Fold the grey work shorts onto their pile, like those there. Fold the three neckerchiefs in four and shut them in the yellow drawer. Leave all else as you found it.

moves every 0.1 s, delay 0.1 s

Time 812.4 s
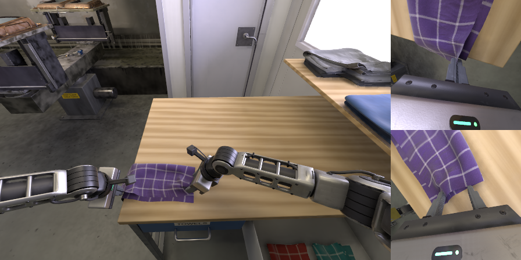C543 R495639325457588519540500592054e581578281 L433639318499594534496534406002e379556263 E500543

hold
hold
hold
R502502500 L502500500
R505502501 L504500499
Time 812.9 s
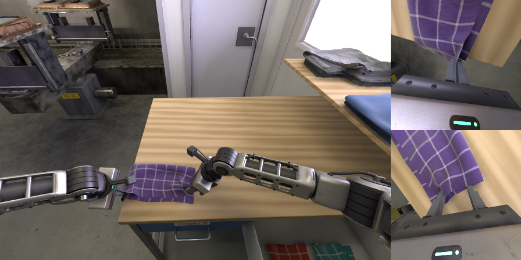C543 R495639325457588519540500592054e581579281 L433639317499594534496534406002e379555263 E500543

R508502502 L506499499
R510502503 L508499499
R511502504 L509499500
R512502505 L509500499
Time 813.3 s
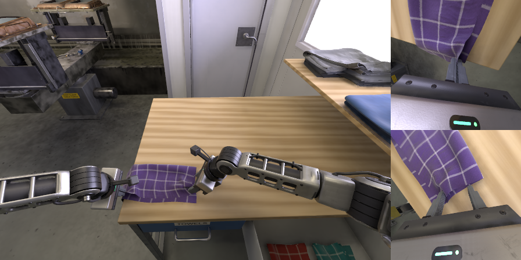C543 R498639325456588519540500592055e583578280 L435639317500594534496534406002e380556264 E500543

R512502505 L508499499
R512502504 L508499499
R510502504 L507499500
R507502503 L505500500
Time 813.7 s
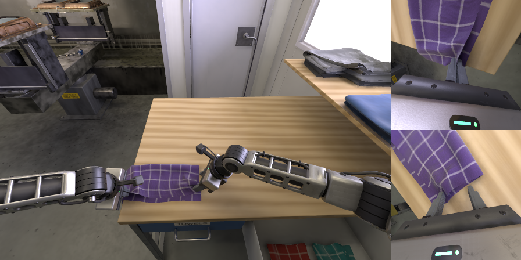C543 R502639327456588519540500592055e586577279 L439639316499594534496534406002e381558265 E500543

R504502502 L503500500
hold
R502502501
hold
R501501500
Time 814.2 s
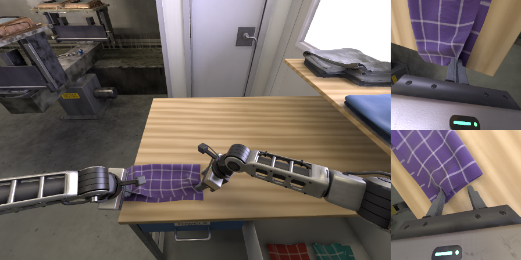C543 R503639327456588519540500592055e587577279 L440638316499594534496534406002e382558266 E500543

R500496500500497498500
R499491499499494497500
R497489499500490496500e497489511
R495491499500488496500
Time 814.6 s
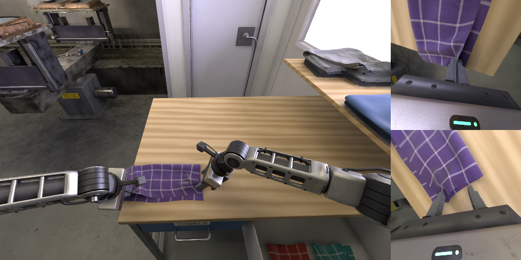C544 R503637327458589516535500594054e587575280 L440638316499594534496534406002e382558266 E500543

R494495499501486495500
R493498499501485495500
R492499499502485495500
R493500500502485495500
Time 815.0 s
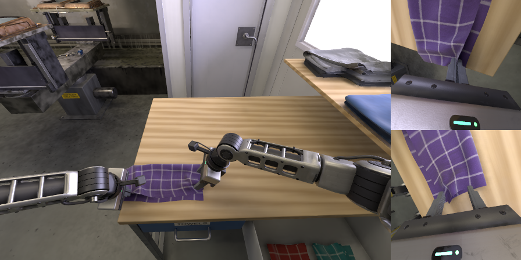C544 R500635327462592508514497599054e583572285 L440638316499594534496534406002e382558266 E500543

R493500500501485495500
R495500501501486496500
R497504500499489496500
R499508500497492497500
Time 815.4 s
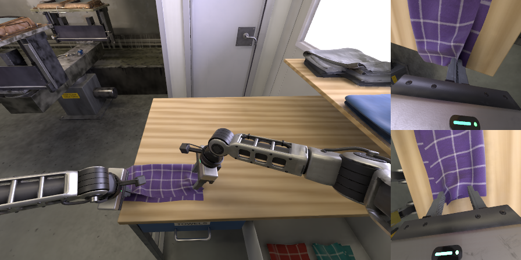C544 R498635326467594502493495600054e578570289 L440638316499594534496534406002e382558266 E500543

R500511500496496498500
R500512500496498499500
R500509500
R500503500
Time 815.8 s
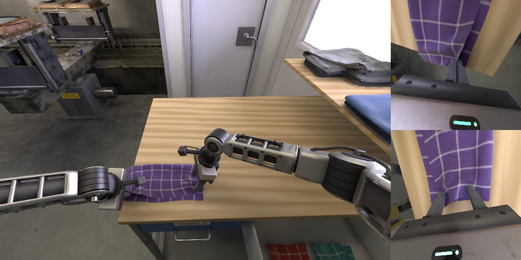C544 R498640327469595495487501599054e573571290 L440638316499594534496534406002e382558266 E500543

hold
R500502500499501500500
hold
hold
R500502498500501500507 L499500499
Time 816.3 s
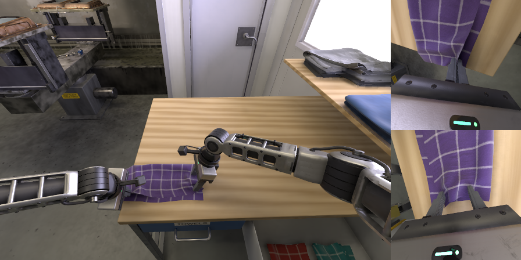C543 R498640327469595495487501599054e573571290 L440638316499594534496534406002e382558266 E500543

R500502497500502500512 L499500498
R500502496500503500500 L498500498
R500502496500503500517 L498500498
R500502496499503500500 L498500498
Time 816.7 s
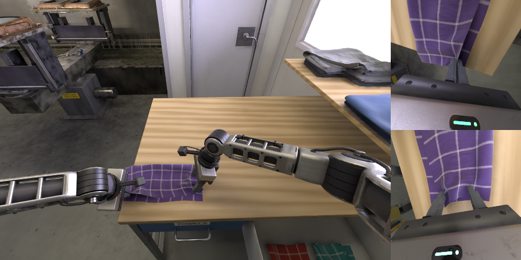C543 R497640326469595496489500599055e574571290 L439638316499594534496534406002e381558265 E500543

R500502496499503500522 L499501498
R500502497500503499500 L499501498
R500502497500503499505 L499500498
R500502496499503500500 L498500498
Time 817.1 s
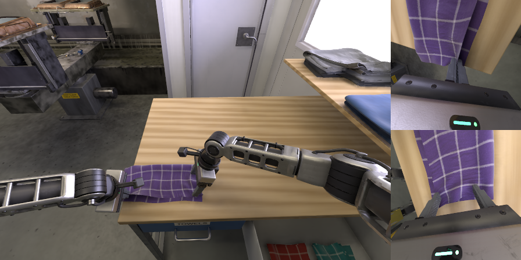C543 R497640325469595498493500600077e574572289 L439639315499594534496534406002e381558265 E500543

R500502496499503500505 L498500498
R500502496500503500500 L499500498
R500502497500503500500 L499500498
R500502497
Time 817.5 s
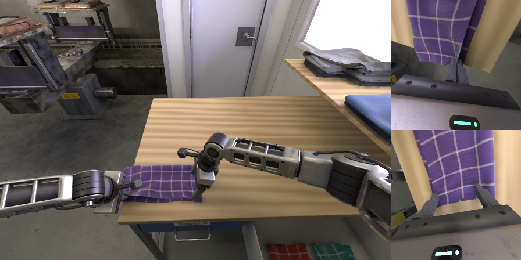C543 R497640324469595499497500600087e575572289 L438639314500594534496534406002e380558264 E500543

hold
hold
hold
hold
L500500500500500500510
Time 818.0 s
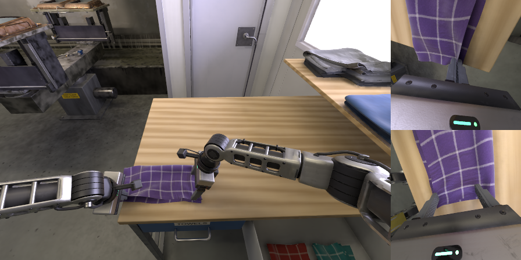C543 R497640323469595499499500600087e575572289 L438639314499594534496534406002e380557263 E500543

L500500499500500500507
hold
hold
L500500500500500500506
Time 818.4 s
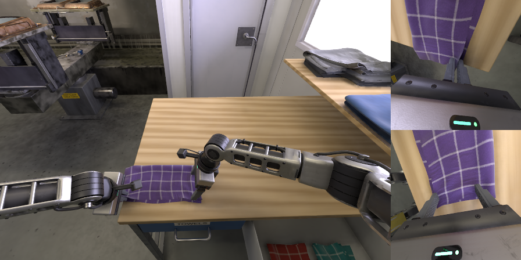C543 R497640323469595499499500600087e575572289 L438639313499594534496534406008e380557263 E500543

hold
hold
hold
L500500500500500500506
L501501499
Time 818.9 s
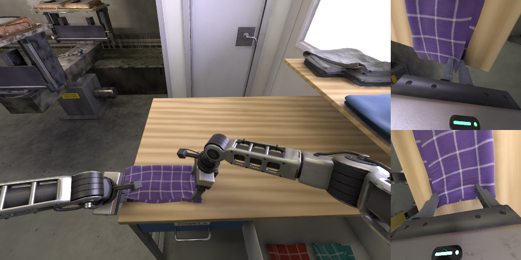C543 R497640323469595499499500600087e575572289 L438639313500594534496534406014e380557263 E500543

hold
hold
hold
hold
L499495499499499499503
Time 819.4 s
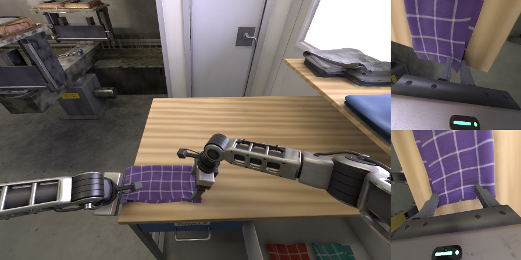C543 R497640323469595499499500600087e575572289 L438639313499594534496534406020e380558263 E500543

L499489498498497497508
L498484497496494494500
L497482496494492492504
L495487496493491491500
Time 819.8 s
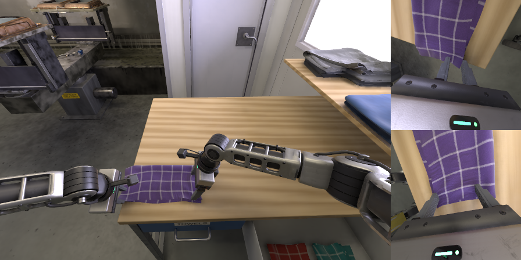C543 R497640323469595499499500600087e575572289 L437633312504596529506529404032e377554261 E500543

L495494498493490490503
L494499500492489490500
L493500501492489489500
L492501502492490489500
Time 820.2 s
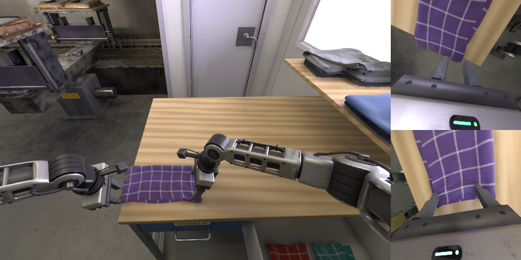C543 R497640323469595499499500600087e575572289 L435631311513597521522518404035e376551259 E500543

R501502499 L491501502492489489505
L491500504492489489500
R502502499 L491500504492489490500
L491500505493490490500
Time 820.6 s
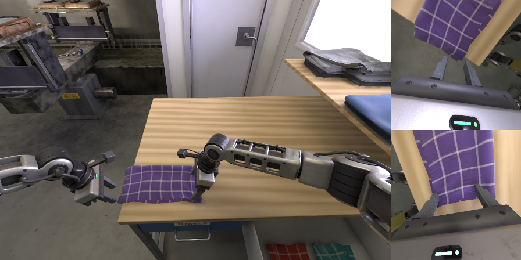C543 R497640323469595499499500600087e575572289 L431631313526596512539501408040e374549256 E500543

R502502500 L491501505493490489504
R502502500 L491501505492489489500
L492500505492489489503
R503502500 L493499505492489489500
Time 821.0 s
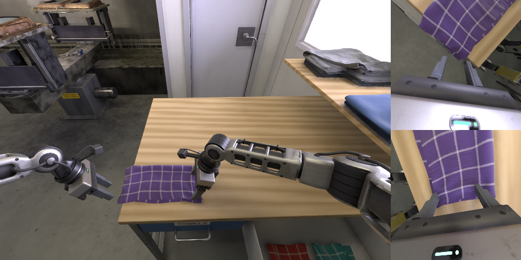C543 R497640323469595499499500600087e576572289 L428631315540592507552484416047e374549255 E500543

L493500505492489490500
L495500506493490490500
R502502500 L496500505493490489504
L496500504492489489500
